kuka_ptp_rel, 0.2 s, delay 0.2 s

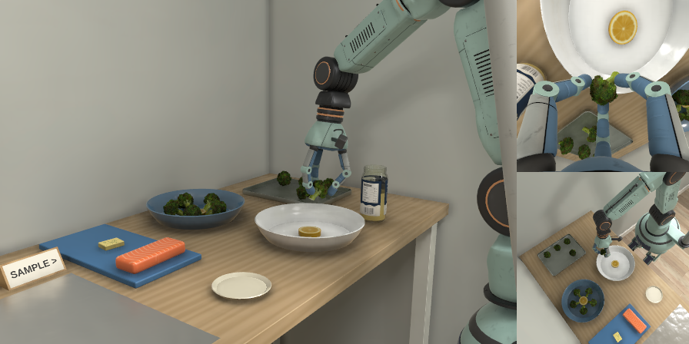R joints 12 2 113 14 54 -40, 390 -45 937, 5 14 -99, 94 34 10, 36, tips 0 -26 146, 23 13 147, -22 13 147. Torso joints 155. Base. Camera -208 927 1238, 61 -76 -23, -78 -62 -1

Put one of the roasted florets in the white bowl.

PTP_REL {A1 -0.12, A2 -0.03, A3 0.26, A4 0.30, A5 0.62, A6 -1.57}
GRIP(20.9)
